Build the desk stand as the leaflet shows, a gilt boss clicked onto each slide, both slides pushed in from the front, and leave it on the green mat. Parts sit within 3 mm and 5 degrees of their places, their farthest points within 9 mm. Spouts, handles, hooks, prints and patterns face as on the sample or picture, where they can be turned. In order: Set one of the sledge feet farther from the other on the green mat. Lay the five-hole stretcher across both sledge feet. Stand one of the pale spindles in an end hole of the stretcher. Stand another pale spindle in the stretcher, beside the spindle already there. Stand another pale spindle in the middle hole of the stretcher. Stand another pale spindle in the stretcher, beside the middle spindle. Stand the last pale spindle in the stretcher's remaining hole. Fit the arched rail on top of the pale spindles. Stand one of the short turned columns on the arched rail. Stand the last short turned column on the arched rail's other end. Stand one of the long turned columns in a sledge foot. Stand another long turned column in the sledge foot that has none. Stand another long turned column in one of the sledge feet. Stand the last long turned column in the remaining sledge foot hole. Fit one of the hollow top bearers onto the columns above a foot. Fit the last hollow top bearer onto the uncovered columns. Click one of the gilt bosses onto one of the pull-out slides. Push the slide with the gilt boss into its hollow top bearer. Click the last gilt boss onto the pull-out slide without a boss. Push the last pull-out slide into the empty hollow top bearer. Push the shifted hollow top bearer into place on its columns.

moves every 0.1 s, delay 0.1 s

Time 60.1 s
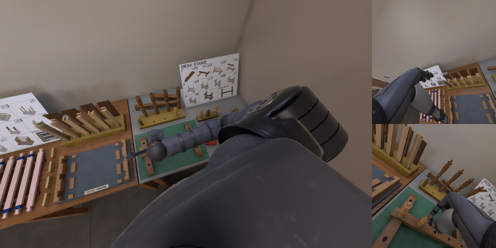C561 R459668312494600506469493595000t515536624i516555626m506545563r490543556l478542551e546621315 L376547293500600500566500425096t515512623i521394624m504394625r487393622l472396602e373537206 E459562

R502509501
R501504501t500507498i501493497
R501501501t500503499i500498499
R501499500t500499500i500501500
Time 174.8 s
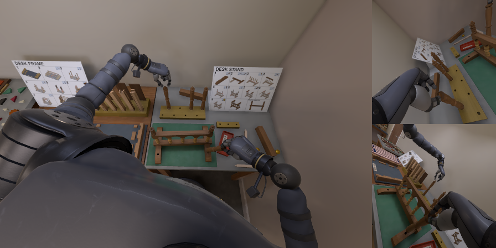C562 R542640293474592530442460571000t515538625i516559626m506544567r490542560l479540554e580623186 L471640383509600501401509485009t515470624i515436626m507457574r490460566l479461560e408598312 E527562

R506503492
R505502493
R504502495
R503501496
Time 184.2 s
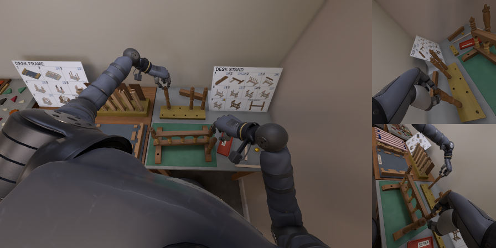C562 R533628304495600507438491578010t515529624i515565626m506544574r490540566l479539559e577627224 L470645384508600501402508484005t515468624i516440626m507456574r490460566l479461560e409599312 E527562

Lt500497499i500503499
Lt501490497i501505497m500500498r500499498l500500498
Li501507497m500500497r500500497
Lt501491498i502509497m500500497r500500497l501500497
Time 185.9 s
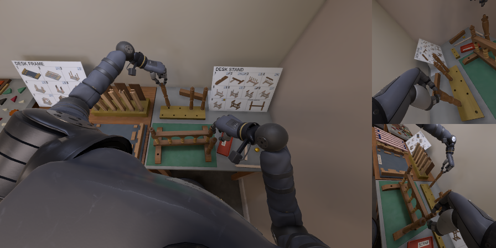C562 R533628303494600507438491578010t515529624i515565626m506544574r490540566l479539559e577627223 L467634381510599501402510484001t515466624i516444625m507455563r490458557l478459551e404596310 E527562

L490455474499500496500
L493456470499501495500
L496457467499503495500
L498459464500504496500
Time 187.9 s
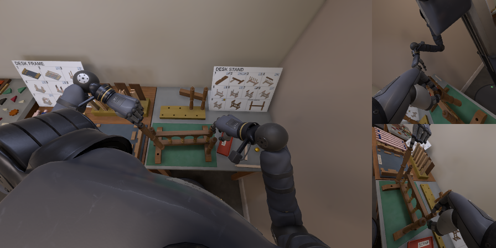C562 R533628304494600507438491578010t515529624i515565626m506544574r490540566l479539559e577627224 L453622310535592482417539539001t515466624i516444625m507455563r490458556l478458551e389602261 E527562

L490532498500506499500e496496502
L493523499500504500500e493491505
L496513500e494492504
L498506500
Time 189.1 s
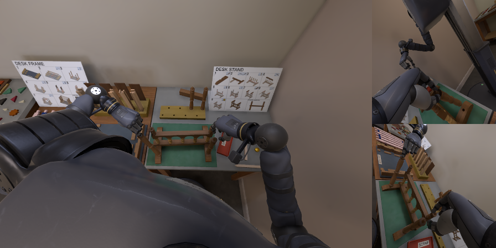C562 R533628304495600507438491578010t515529624i515565626m506544574r490540566l479539559e577627224 L448638309534592478422540547001t515466624i516444625m507455563r490458556l478458551e386598262 E527562

L497506503
L495508504
L493508505
L492506505
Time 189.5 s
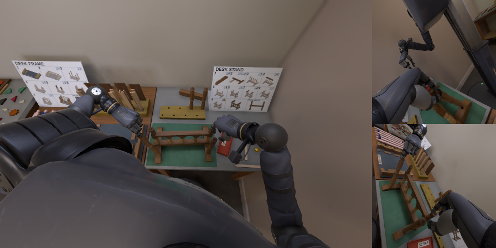C562 R533628304495600507438491578010t515529624i515565626m506544574r490540566l479539559e577627224 L446641310534592478422540547001t515466624i516444625m507455563r490458556l478458551e387599263 E527562

L491505505
L492504505
L493503504
L495502503
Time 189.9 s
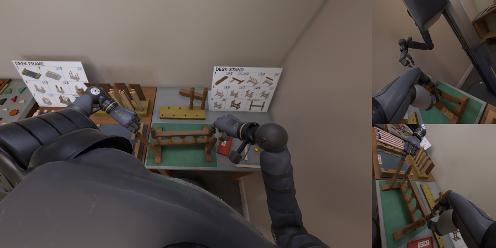C562 R533628304495600507438491578010t515529624i515565626m506544574r490540566l479539559e577627224 L443643312534591478422540547002t515467624i516444625m507455563r490458556l478458551e387599264 E527562

L496501503i501507498r500499500
L497501502
hold
hold
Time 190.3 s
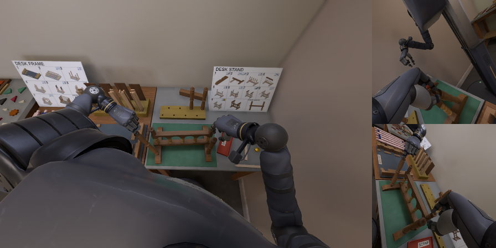C562 R533628304495600507438491578010t515529624i515565626m506544574r490540566l479539559e577627224 L441644314534591478422540547002t515467624i516444625m507455563r490457556l478458551e387598265 E527562

hold
L501499500
L501498500
L503496499
L505495498
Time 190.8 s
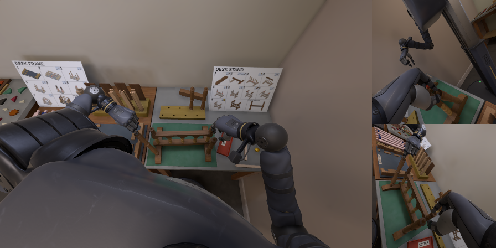C562 R533628304495600507438491578010t515529624i515565626m506544574r490540566l479539559e577627224 L441643313534592478422540547002t515467624i516444625m507455563r490457556l478458551e386598265 E527562

L508496497
L510497497
L510497497
L508498497
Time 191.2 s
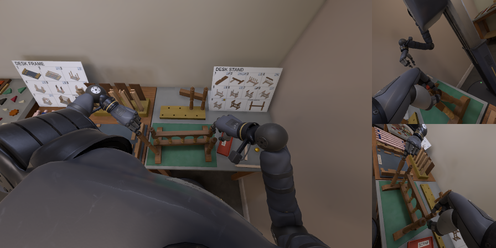C562 R533628304495600507438491578010t515529624i515565626m506544574r490540566l479539559e577627224 L445642313534592478421540547002t515466624i516444626m507455563r490457556l478458551e387599265 E527562

L503501499
L498503502
L494504504
L493504505
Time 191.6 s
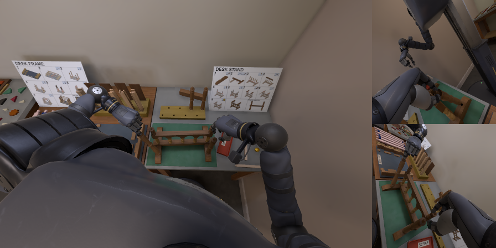C562 R533628304495600507438491578010t515529624i515565626m506544574r490540566l479539559e577627224 L445642313534592478421540547002t515466624i516444626m507455563r490457556l478458551e387599265 E527562

L493503505
L494502504
L496502502
L498501501
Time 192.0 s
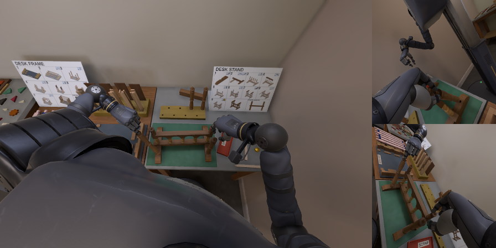C562 R533628304495600507438491578010t515529624i515565626m506544574r490540566l479539559e577627224 L443643314534591478422541547002t515467624i516444626m507455563r490457556l478458551e387599266 E527562

hold
hold
L500500500
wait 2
L500499500
L500498500
L501497499
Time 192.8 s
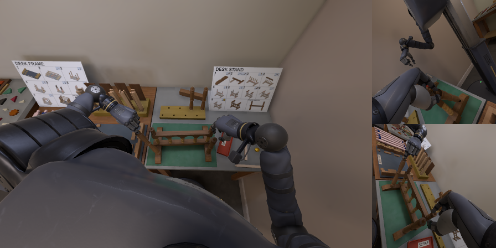C562 R533628304495600507438491578010t515529624i515565626m506544574r490540566l479539559e577627224 L442643315534591478422540547002t515467624i516444626m507455563r490457556l478458551e387599266 E527562

L503496497
L505496496
L506496495
L505498496
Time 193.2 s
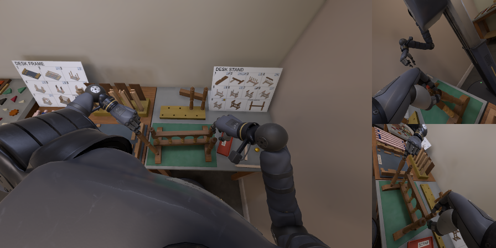C562 R533628304495600507438491578010t515529624i515565626m506544574r490540566l479539559e577627224 L444642313534592478422540547002t515466624i516444626m507455563r490457556l478458551e387599266 E527562

L503501497
L499503500
L495503503
L493504504
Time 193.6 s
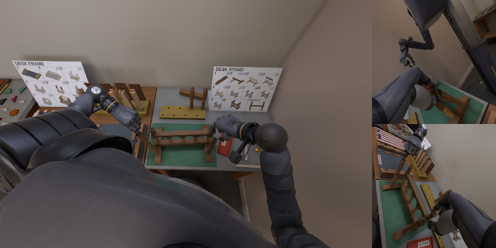C562 R533628304495600507438491578010t515529624i515565626m506544574r490540566l479539559e577627224 L444642313534592478421540547002t515466624i516444626m507455563r490457556l478458551e387599265 E527562

L493504504
L494503504
L495501503
L497500502
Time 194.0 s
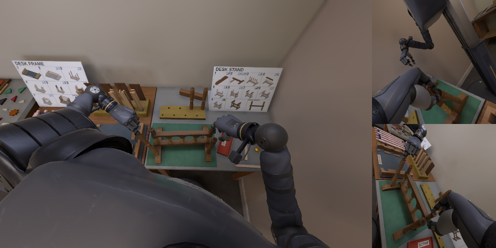C562 R533628304495600507438491578010t515529624i515565626m506544574r490540566l479539559e577627224 L441644314534591478422540547002t515466624i516444626m507455563r490457556l478458551e387599266 E527562

L498500501
hold
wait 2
L501500500
L502501499501500501500
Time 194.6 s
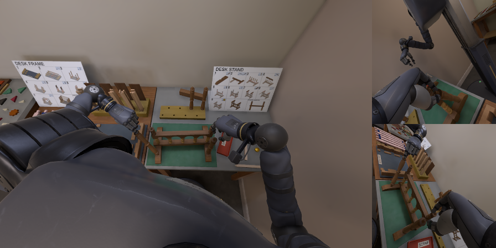C562 R533628304495600507438491578010t515529624i515565626m506544574r490540566l479539559e577627224 L440644315534591478422540547002t515467624i516444626m507455563r490457556l478458551e387599266 E527562

L507499495502500503500
L513497491503500505500
L520494487505500507500
L524493484506500508500e496495490
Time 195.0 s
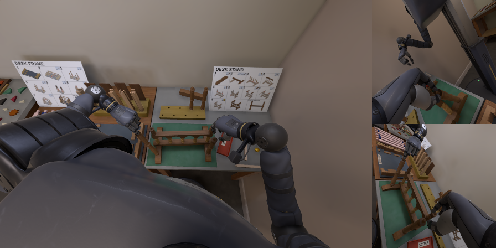C562 R533628304495600507438491578010t515529624i515565626m506544574r490540566l479539559e577627223 L443644313530593481420536548002t515467624i516444625m507455563r490457556l478458551e387599265 E527562

L526494482506500509500
L527496482506500510500
L527498482506499510500
L525499483506499509500
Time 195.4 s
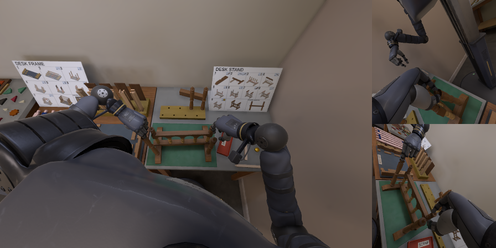C562 R533628304495600507438491578010t515529624i515565626m506544574r490540566l479539559e577627224 L453641307517598489416521551001t515466624i516444626m507455563r490457556l478458551e385597262 E527562

L518501487504500506500
L512501492503500503500
L506501496
hold
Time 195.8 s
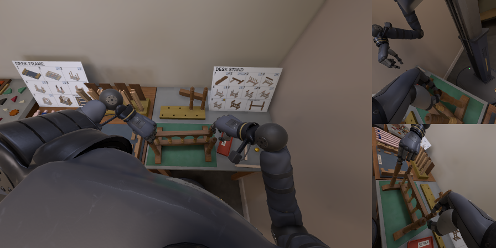C562 R533628304495600507438491578010t515529624i515565626m506544574r490540566l479539559e577627224 L461640302507600496415508552001t515466624i516443626m507455563r490457556l478458551e385597263 E527562

hold
L500503500499500500500
L499504499
L498507499
L498510499
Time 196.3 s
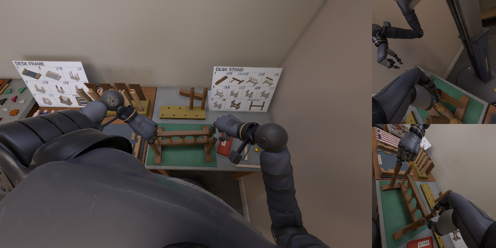C562 R533628304494600507438491578010t515529624i515565626m506544574r490540566l479539559e577627224 L461640301507600496415508551001t515465623i516443626m507455563r490457556l478458551e385597263 E527562

L498513500
L497515500
L497515501
L497516501
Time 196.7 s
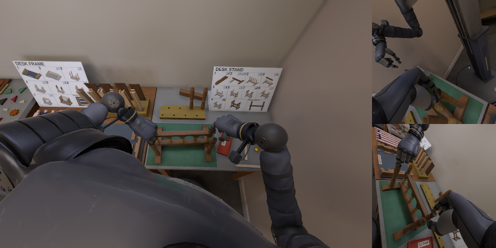C562 R533628304494600507438491578010t515529624i515565626m506544574r490540566l479539559e577627224 L461643302507600497415508552000t514463623i516441626m507455563r490457556l478458551e386597262 E527562

L497518501
L497519501
hold
hold
R504500501 L498516501
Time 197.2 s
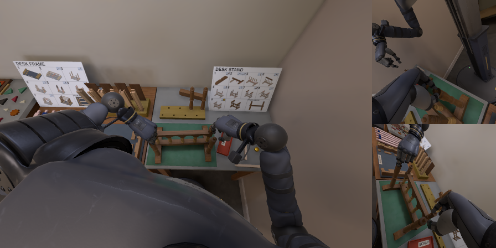C562 R533628304494600507438491578010t515529624i515565626m506544574r490540566l479539559e577627224 L460643302508600497415508552000t514462622i515440626m507455563r490457556l478458551e385597262 E527562

R510500497 L498513500
R519500493 L499507500
R524499490 L500503500t501497500i501509497
R521499490 L500501500t500498499i500502499
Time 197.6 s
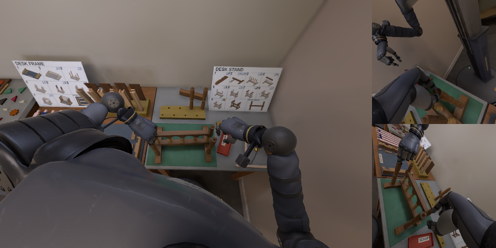C562 R539628301495600507438491578010t515529624i515565626m506544574r490540566l479539559e580627221 L461642301507600496415508552000t514464623i516441626m507455563r490457556l478458551e385597262 E527562

R514500493 L500500500t500499499i500498500
R507500496 Lt500501499i500496500
Lt500502500i500496500
L500498500t500503500i499496500
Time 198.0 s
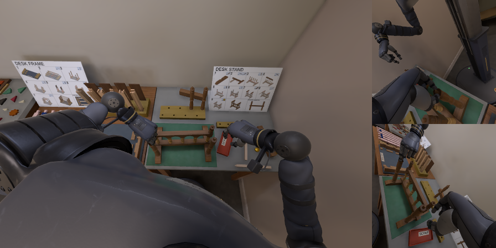C562 R544628298494600507438491578010t515529624i515565626m506544574r490540566l479539559e585625215 L461642301507600496415508551003t514465622i516439626m507455563r490457556l478458551e386597262 E527562

L501495501i499495500m500500502r500501501l500501501
L506491509500499500500t500502501i499497500r500500503l501502503
L513490518t501502501i500499499m500501507r500500504l501502505
L523494530500498500500t501502501i500501499m500501504r500501503l500501504
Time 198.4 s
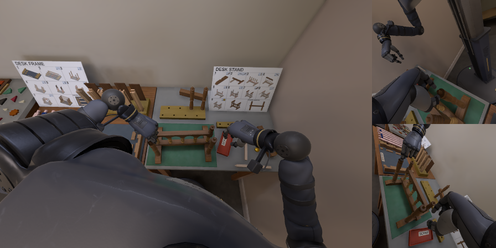C562 R544628298495600507438491578010t515529624i515565626m506544574r490540566l479539559e585625216 L463640304507600496414508551008t514468623i515434626m507455565r490457558l479460553e386597264 E527562

L530498540500497499500t501502501m500502505r500503504e521517545
L534500545500497499500i500501500m499501504r500502504l500500502e529520547
L537501544499496499500r500501505e534519544
L538500543500496499500r500500502l501500502e537517541
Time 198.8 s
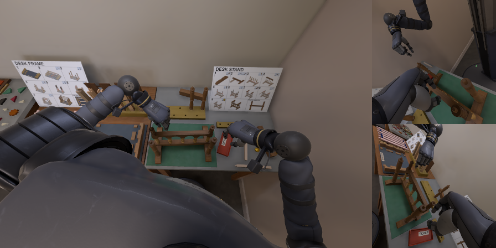C562 R544628298495600507438491578010t515529624i515565626m506544574r490540566l479539559e585625215 L475639320508600495412509548009t515470624i515435625m506458571r490460563l478461557e394603282 E527562

L538500543501496499500m500499502r500500502
L538500543501496499500i500501500l500500502
L538501543500495500500m500499502
L538501542500495500500l500500501
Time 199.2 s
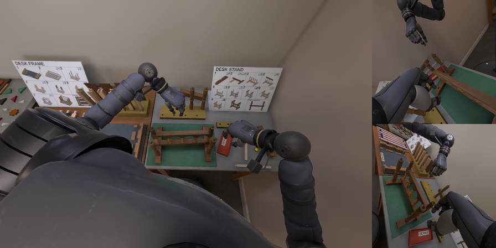C562 R544628298495600507438491578010t515529624i515565626m506544574r490540566l479539559e585625215 L491639339509600495410510542009t515470624i515435625m506457573r490460566l479461559e410609299 E527562

L538500542501494500500
L538500542501494500500
L538500542501494500500
L538501543501493499500
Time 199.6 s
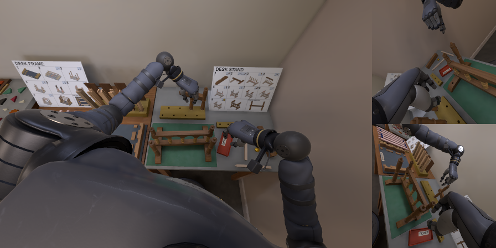C562 R544628298495600507438491578010t515529624i515565626m506544574r490540566l479539559e585625215 L507639357508600496407509535009t515470624i515435625m506457574r490460566l478461559e428610313 E527562

L537501543501492499500
L535501542501492500500
L532501539502492501500
R500500500 L524501530502494500500
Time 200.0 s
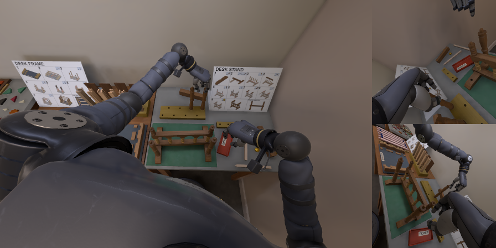C562 R544628298495600507438491578010t515529624i515565626m506544574r490540566l479539559e585625215 L524640377508600497403508523009t515470624i515435625m506457574r490460566l479461559e451603325 E527562

L515501519501496500500
L506501509
L501500503
L500500500501499499500
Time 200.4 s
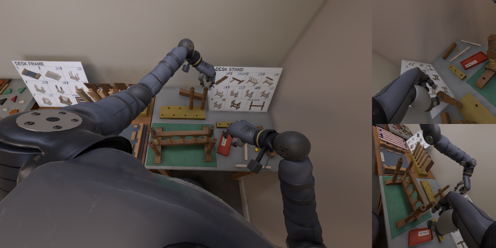C562 R544628298495600507438491578010t515529624i515565626m506544574r490540566l479539559e585625215 L528640382508600498402508520009t515470624i515435625m506457574r490460566l479461559e456599328 E527562

hold
hold
hold
L499502500
L499505501
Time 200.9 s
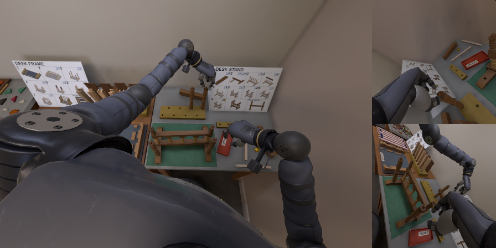C562 R544628298495600507438491578010t515529624i515565626m506544574r490540566l479539559e585625215 L528640382509600499402509519009t515470624i515435625m506457574r490460566l479461559e456600327 E527562

L499508501
L500509500
L500509500
L500506500
